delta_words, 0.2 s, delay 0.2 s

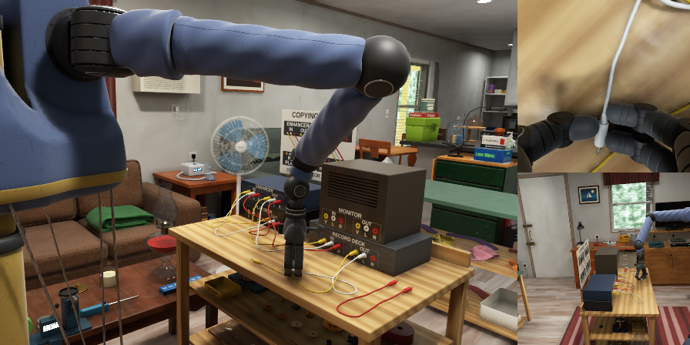R 121 516 1166, 1 100 0, -10 0 -100, 5, tips 0 -16 159, 15 11 160, -15 12 160. Base. Camera 1319, 1 18 98, 100 -3 0

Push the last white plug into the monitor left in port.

R down 1 tipaway 0 close 5t500503498i500499498m500497498 B500500500
